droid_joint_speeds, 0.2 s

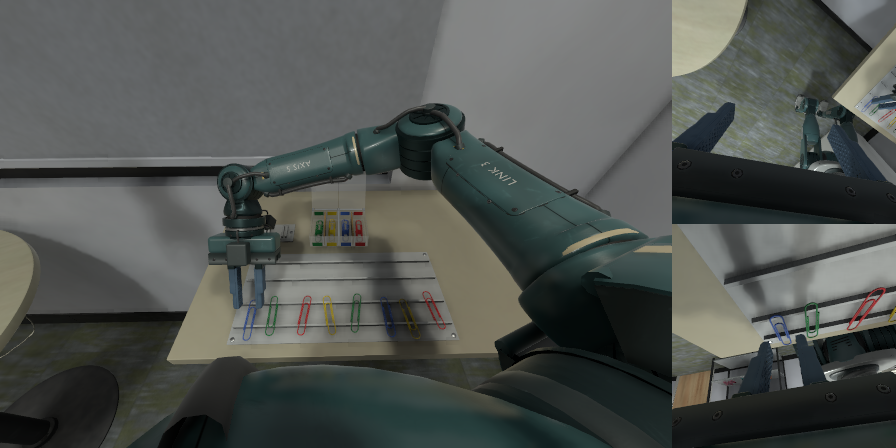R joints 91 12 -107 81 -48 77 -100, 367 32 41, -55 22 -80, -36 -93 -1, 28. L joints -8 137 20 84 136 -100 11, 389 395 374, 0 0 -100, 0 -100 0, 110. Torso joints 374. Base. Head -22 44. Camera 105 -31 444, 67 -27 -69, -38 -93 0

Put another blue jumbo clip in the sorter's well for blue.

[-0.12, -0.10, -0.05, -0.16, -0.07, 0.00, -0.08, 0.74, 0.00, 0.00, 0.00, 0.00, 0.00, 0.00, 0.00, 0.00, 0.000, 0.000, 0.000, 0.00, 0.00, 0.00]
